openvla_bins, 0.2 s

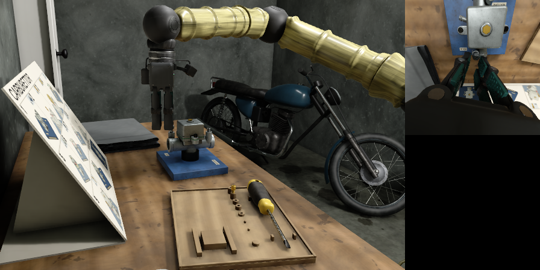R -100 -34 901, -2 96 28, 4 28 -96, 19. Camera 1164, 1 -96 -28

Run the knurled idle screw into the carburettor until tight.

130 130 121 131 48 106 43
